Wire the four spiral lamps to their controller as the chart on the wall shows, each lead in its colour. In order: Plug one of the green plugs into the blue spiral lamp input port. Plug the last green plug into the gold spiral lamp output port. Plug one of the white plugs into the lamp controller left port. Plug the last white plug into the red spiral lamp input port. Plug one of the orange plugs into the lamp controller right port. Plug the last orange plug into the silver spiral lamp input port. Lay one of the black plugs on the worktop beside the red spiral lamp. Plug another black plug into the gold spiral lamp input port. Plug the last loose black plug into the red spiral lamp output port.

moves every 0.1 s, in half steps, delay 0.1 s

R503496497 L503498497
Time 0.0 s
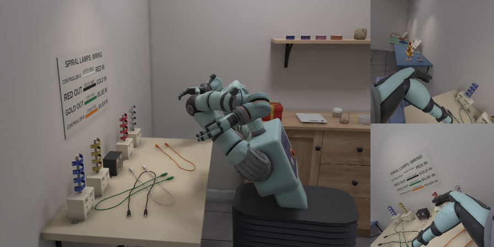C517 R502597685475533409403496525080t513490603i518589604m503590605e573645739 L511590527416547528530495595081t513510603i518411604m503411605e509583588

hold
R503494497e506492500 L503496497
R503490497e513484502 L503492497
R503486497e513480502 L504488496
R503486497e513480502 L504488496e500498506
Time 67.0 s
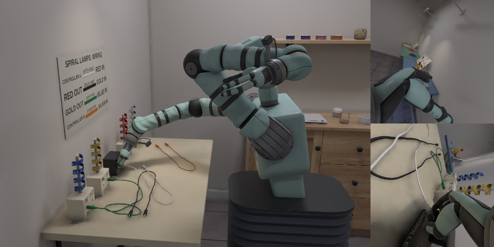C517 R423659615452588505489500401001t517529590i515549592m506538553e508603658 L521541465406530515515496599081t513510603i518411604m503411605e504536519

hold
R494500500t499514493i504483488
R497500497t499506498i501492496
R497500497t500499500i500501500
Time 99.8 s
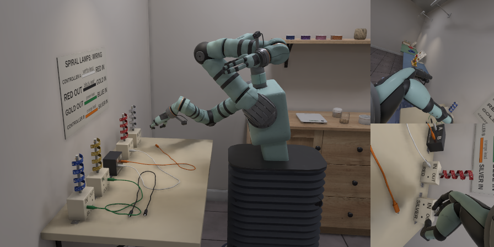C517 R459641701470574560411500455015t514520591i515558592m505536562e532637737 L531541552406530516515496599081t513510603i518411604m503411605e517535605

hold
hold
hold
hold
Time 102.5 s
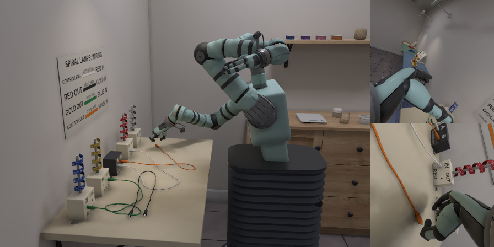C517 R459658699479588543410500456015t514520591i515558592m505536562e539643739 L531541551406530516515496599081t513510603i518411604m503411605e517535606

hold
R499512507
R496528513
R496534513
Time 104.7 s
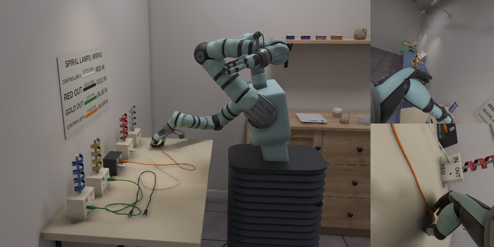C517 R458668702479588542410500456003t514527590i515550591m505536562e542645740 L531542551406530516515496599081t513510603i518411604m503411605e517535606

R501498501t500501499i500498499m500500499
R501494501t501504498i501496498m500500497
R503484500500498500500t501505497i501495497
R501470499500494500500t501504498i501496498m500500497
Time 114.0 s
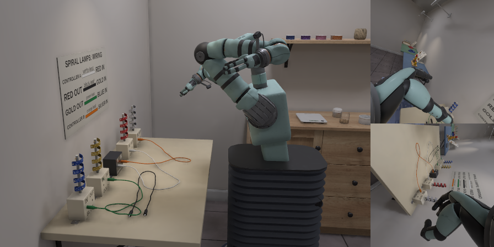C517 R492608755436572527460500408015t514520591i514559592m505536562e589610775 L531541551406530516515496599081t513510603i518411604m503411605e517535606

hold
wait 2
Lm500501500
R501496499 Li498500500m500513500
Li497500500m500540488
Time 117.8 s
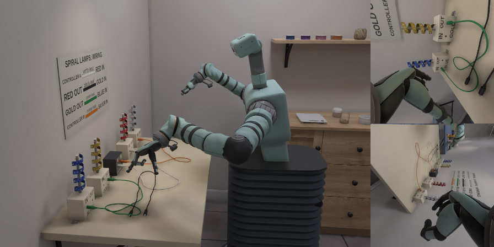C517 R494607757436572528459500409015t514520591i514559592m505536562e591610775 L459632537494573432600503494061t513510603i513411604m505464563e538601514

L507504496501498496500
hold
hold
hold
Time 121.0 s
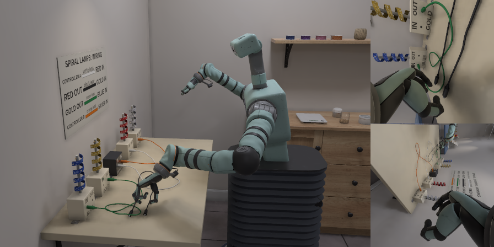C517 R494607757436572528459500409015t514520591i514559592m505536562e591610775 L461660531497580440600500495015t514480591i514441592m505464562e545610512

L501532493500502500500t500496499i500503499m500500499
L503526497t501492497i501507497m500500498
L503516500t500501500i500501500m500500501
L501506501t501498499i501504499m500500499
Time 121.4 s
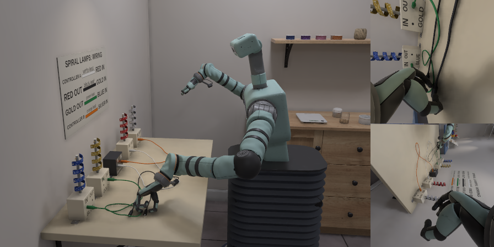C517 R494607757436572528459500409015t514520591i514559592m505536562e591610775 L461667530496580440600500494007t514475589i515446590m505463561e545614513

Lt500504502i500497502m500500502
L503504500i499497502m500500501
hold
Li500497503
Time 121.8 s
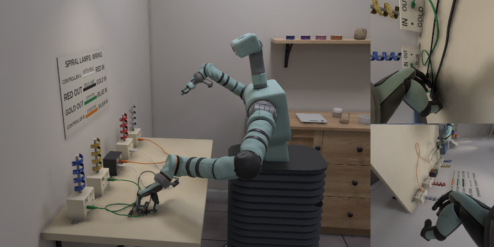C517 R494607757436572528459499409015t514520591i514559592m505536562e591610775 L461668530496580440600501494008t515476590i515446590m505464562e545614513

Li499497503
Lt500496500i500502502
L501502499i500504501
Lt500496500
L501502499t500497500i501505500
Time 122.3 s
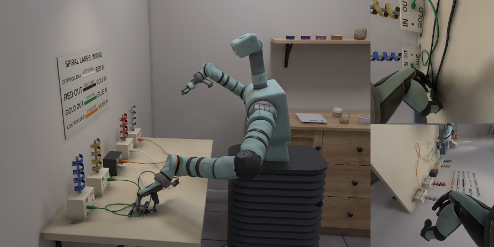C517 R494607757436572528459499409015t514520591i514559592m505536562e591610775 L461667530496580440600501494006t515474590i515447592m505463562e545614513

Li501505500
Li500501500
Lt500498500
Lt500501500i500501500
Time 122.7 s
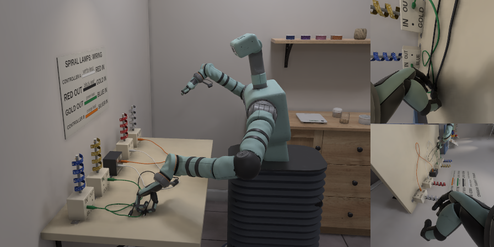C517 R494607757436572528459500409015t514520591i514559592m505536562e591610775 L460667530496580440600501494003t515471591i515449592m505463562e545614513

Lt500499499i501504499m500500499
Lt500497498i501507498m500500497
Lt501495497i502508497
L504500499m500500497
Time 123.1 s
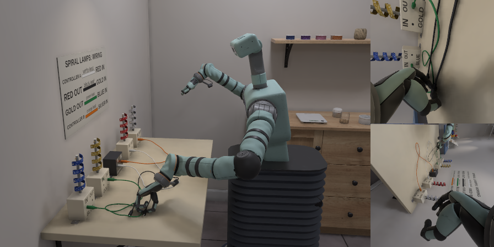C517 R494607757436572528459500409015t514520591i514559592m505536562e591610775 L460667530496580440600501494002t515471590i515449592m505463561e545614513

L504496499i501507497m500500497
L504486499501504499500
L504470499500508500500m500500497
L503452503500510500500t500497499i501504498
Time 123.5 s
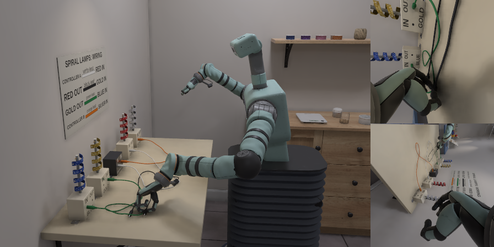C517 R493607757436572528459500409015t514520591i514559592m505536562e591610775 L461666530495581441600501493001t515471590i515450591m505463557e546613513

L503444511500512500500t500498499i501503499m500500498
L500446528500516500500m500499499
L498454549500522500500
L494464573500528500500m500500501
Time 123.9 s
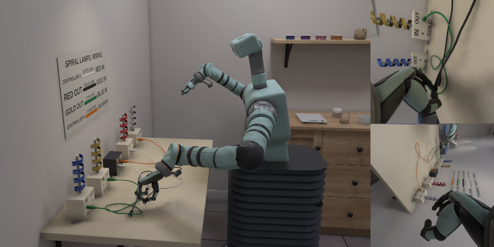C517 R494607757436572528459500409015t514520591i514559592m505536562e591610775 L461656533489580441599501483002t515471590i516451591m505463555e546605511

L492472589500530500500
L492476598500530500500t500497499
L492480600501530499500t500496499i500504498m500500499
L491478599500530500500
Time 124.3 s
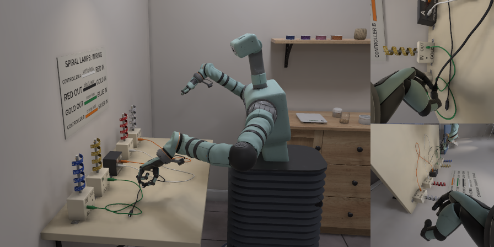C517 R494607757436572528459500409015t514520591i514559592m505536562e591610775 L458649552477580445593500462002t515471590i516451592m505463556e541608513

L491478599501530501500t500495498i500505498m500500498
L492480600501530501500m500499498
L492484600500530500500i501506497
L492486600501530499500i501505497
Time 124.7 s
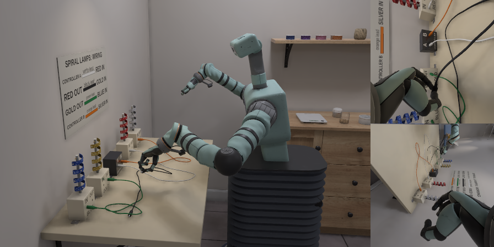C517 R494607757436572528459500409015t514520591i514559592m505536562e591610775 L455645575465580451582501442002t515471590i515451592m506463554e530614521

L492488600503530500500
L492490600501530501500i501506497
L491492599500530500500t501494497
L491494599501532499500
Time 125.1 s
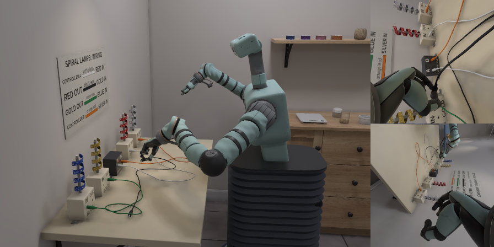C517 R494607757436572528459500409015t514520591i514559592m505536562e591610775 L453643598455580460566500425002t515471590i515451592m505462553e519620532

L492498600503532500500
L494502599501530501500
L492504598501530501500
L489506597503530500500
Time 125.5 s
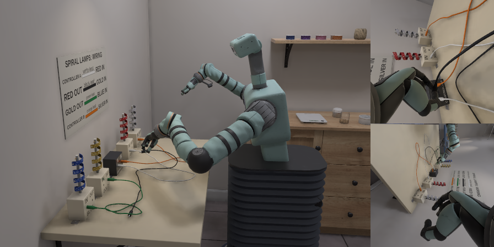C517 R494607757436572528459500409015t514520591i514559592m505536562e591610775 L450643621447580472547500412002t515471590i515451592m505462553e509623546

L489508597503530500500
L491510596501532501500
L491510596501532501500
L489510597503530500500
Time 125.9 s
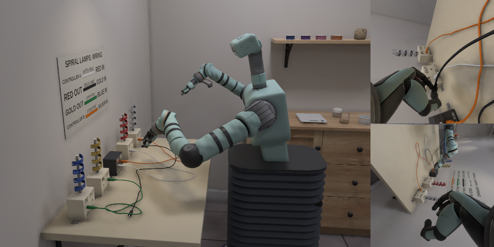C517 R494607757436572528459500409015t514520591i514559592m505536562e591610775 L447646643442580485525500403002t515471590i515451592m505462553e502624560

L489510592503528500500
L488508573501528501500
L483508556501526501500
L474512545503520500500
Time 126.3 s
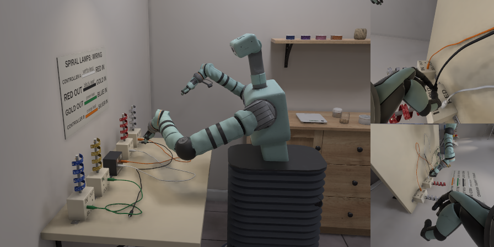C517 R494607757436572528459500409015t514520591i514559592m505536562e591610775 L444648664440580498503500400002t515471590i515451592m505462553e498622576

L471514534503516500500
L474510522501512501500
L480506511500508500500
L490500501
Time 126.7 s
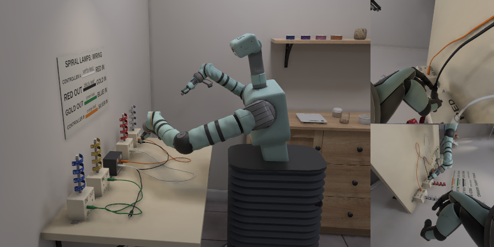C517 R494607757436572528459500409015t514520591i514559592m505536562e591610775 L439651673441580506490500401002t515471590i515451592m505462553e497620585

Lt500497499i501504498
Lt500498499i500502498
Lm500501501
L501498499m500501502
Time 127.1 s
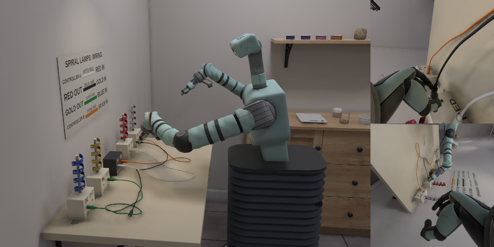C517 R494607757436572528459500409015t514520591i514559592m505536562e591610775 L437652674441580507488500401002t515471590i515451592m505462553e497619586

hold
hold
L501506496
L500518497
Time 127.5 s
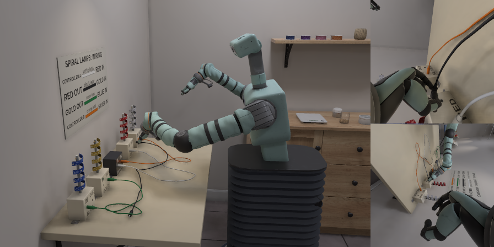C517 R494607757436572528459499409015t514520591i514559592m505536562e591610775 L437652674441580507488500401002t515471590i515451591m505463555e497619586

L499522499
L500520497501500501500
L500514497
L500510497i500503499m500500501
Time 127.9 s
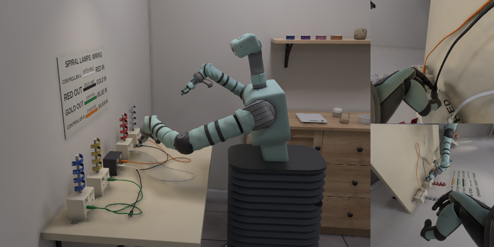C517 R494607757436572528459500409015t514520591i514559592m505536562e591610775 L436657674441580507488500401002t515471590i515451591m505463555e498622587

L497504497
L493500499t500497499
L492496500
L493496499i501504499m500500499
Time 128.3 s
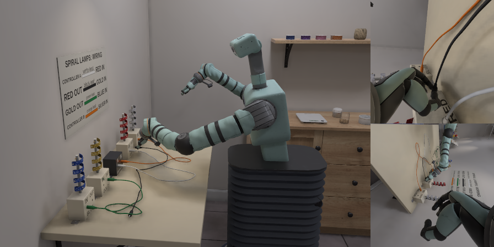C517 R494607757436572528459500409015t514520591i514559592m505536562e591610775 L435659674441580507488501401002t515471590i515451591m505463556e498622588

L496496499i501504498
L497496497t501496499
L497496497i501504498
Lm500499499
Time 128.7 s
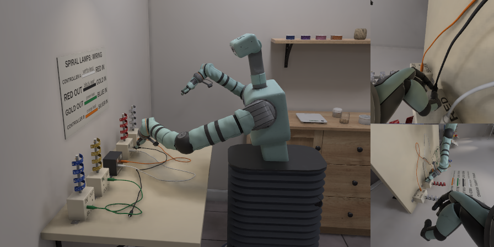C517 R494607757436572528459500409015t514520591i514559592m505536562e591610775 L434659674441580508488501401002t515471590i516451592m506463555e498622589

Lt500496498
hold
hold
L500494497t500491496i501508496
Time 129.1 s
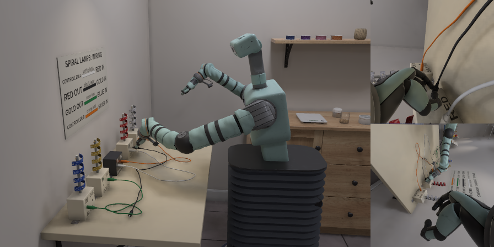C517 R494607757436572528459500409015t514520591i514559592m505536562e591610775 L433659674440580507488501401002t516471590i516451592m505462554e498622589

L496494496t501486492i502513492
L494494494t502481489i503517489
L493496496
L490498496t502481488m500500499
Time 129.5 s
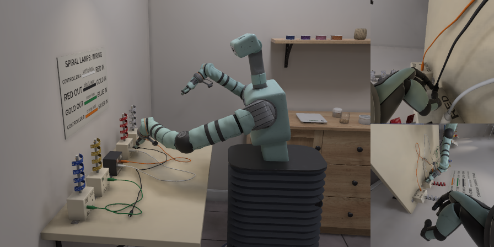C517 R494607757436572528459499409015t514520591i514559592m505536562e591610775 L433658674440580508488501401002t516471590i516451591m505462554e498621589

L489498494500500500500
L489498494
L487500496
L486500494
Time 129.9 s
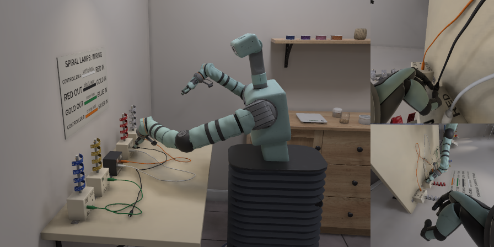C517 R494607757436572528459499409015t514520591i514559592m505536562e591610775 L432658674441580508488501401001t516470591i516451591m506462553e498621590

L487502493
L489502494
hold
hold
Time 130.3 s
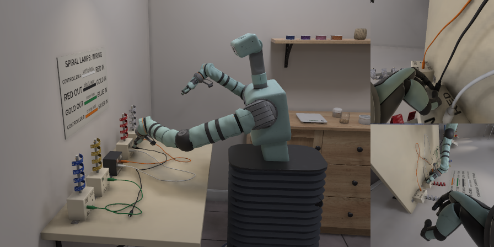C517 R494607757436572528459499409015t514520591i514559592m505536562e591610775 L430658674441580508488501401000t516470590i515451591m506462553e498620591

hold
hold
hold
hold
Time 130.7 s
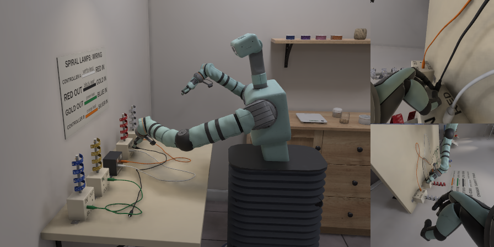C517 R494607757436572528459499409015t514520591i514559592m505536562e591610775 L430658674441580508488501401000t516469590i515451591m506462553e498620591

L492506497
L492508500
L492508497
L492510497
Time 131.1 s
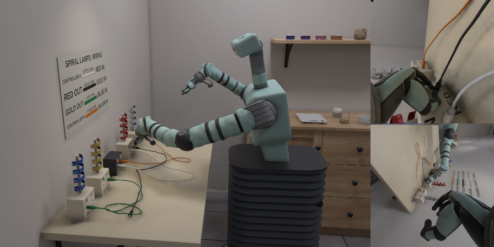C517 R494607757436572528459500409015t514520591i514559592m505536562e591610775 L430658674440580508488501401000t517470590i515451591m506462553e498620592

Lt500483490
L492510497
hold
L493510499
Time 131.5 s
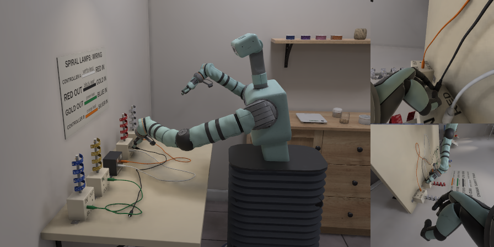C517 R494607757436572528459499409015t514520591i514559592m505536562e591610775 L430658674440580508488501401001t516470590i515451591m506462553e498620592

L493508499
hold
hold
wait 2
L500504494
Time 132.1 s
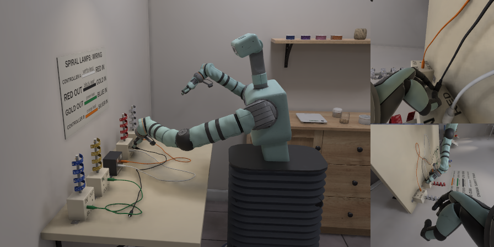C517 R494607757436572528459499409015t514520591i514559592m505536562e591610775 L430658674440580508488501401001t516470590i515452591m506462553e498620593

L507502493
L514502494
L524500496t502483488i504517488
L530498496
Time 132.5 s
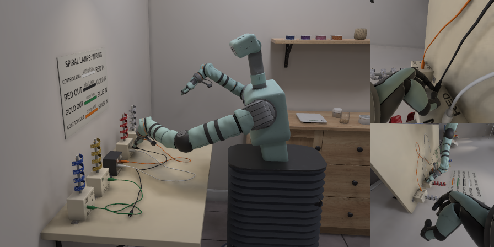C517 R493607757437572528459500409015t514520591i514559592m505536562e591610775 L431658674441580508488501401000t513470591i515451592m506462553e498621590

L531496497
L523486497t504486492i503513492
L511478497
L506476497t501499503i500501503m500501509
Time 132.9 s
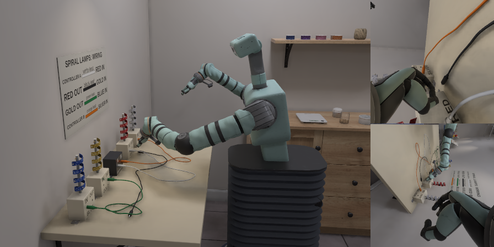C517 R494607757436572528459499409015t514520591i514559592m505536562e591610775 L436657674440580508488501401000t513465588i516457589m506462553e498622587

L506476497t502498500i500502500
L506478497t503490495i502509495m500501505
L504486499t504482488i504516488m500500498
Lt503485491i503513491m500500497
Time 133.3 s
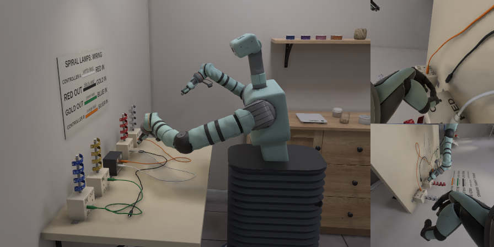C517 R494607757436572528459500409015t514520591i514559592m505536562e591610775 L437652674440580508488500401000t514465590i516457591m506464560e497620586

Lt502490494i502509494m500500497
Lt501495497i501504497m500500497
Lt501499499i501501499
L503496497m500500497
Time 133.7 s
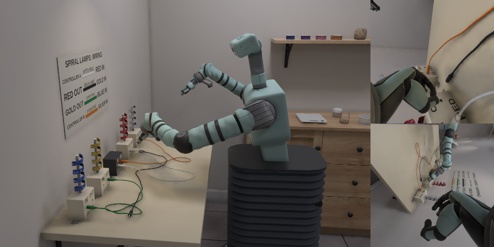C517 R494607757436572528459500409015t514520591i514559592m505536562e591610775 L437652674441580508488500401000t514465590i516457591m506463556e497620586

Li500501499m500499499
Lt501499499i500501499m500500501
hold
Lm500500502
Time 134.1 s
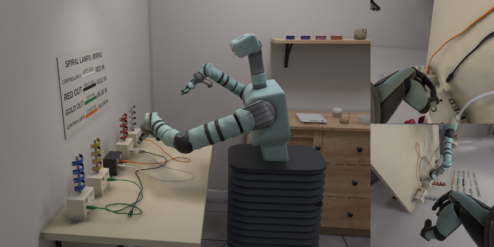C517 R494607757436572528459500409015t514520591i514559592m505536562e591610775 L437652674441580508488501401000t514465590i516456591m506463555e497620586

hold
L503494489500496500500t500500499i500500499
L506490469500488503500t500506500i499494500m500500503
L509486446499482504500t500513501i498486501m500500505
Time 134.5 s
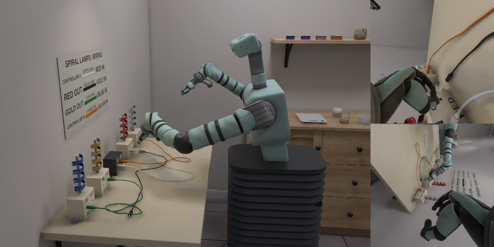C517 R494607757436572528459499409015t514520591i514559592m505536562e591610775 L437652672440580506491500400000t514466590i517456591m506463557e497620585

L512484432499476504500t500515502i498485501
L513482422499470504500t500511501m500500503
L513482414499468504500t500505500
L512482410499466504500t500501499
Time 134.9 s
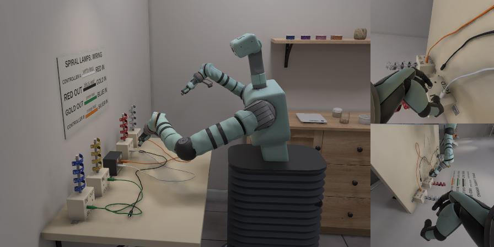C517 R494607757436572528459499409015t514520591i514559592m505536562e591610775 L440649656438578493510500401016t514480591i514441592m506463562e499622573

L513482408497464506500
L512482407497464506500i500501500
L512484407497464506500t500499500
L512486407497464506500
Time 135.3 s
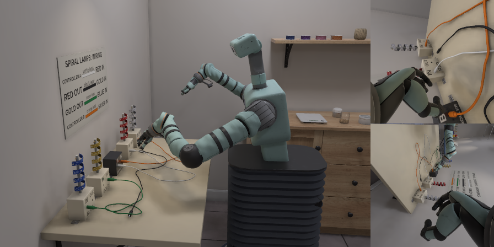C517 R494607757436572528459499409015t514520591i514559592m505536562e591610775 L442645636438575476536500407016t514481590i514440592m506463562e503624559

L512486407497464506500
L512486407497464503500
L512488407499464501500
L511490405499464501500
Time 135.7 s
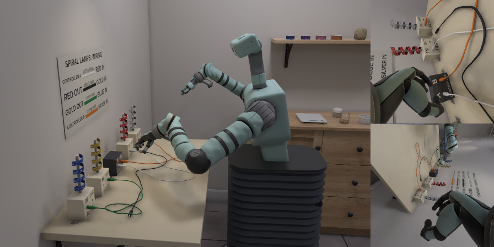C517 R494607757436572528459499409015t514520591i514559592m505536562e591610775 L445643615445573460559500419015t514480591i514441592m506463562e509625549

L511490405499462501500
L511490405499462499500
L511492405500464497500
L509494404501464499500
